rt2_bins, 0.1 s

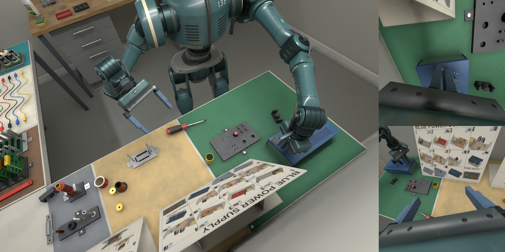R 432 -294 257, 63 43 -64, 57 -82 1, 110. L 621 130 77, 0 0 -100, -99 15 0, 8. Base. Camera 800 -251 747, -52 8 -85, 31 95 -9

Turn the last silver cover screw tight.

0 128 128 128 128 128 128 0 128 128 128 128 128 83 255 128 128 128
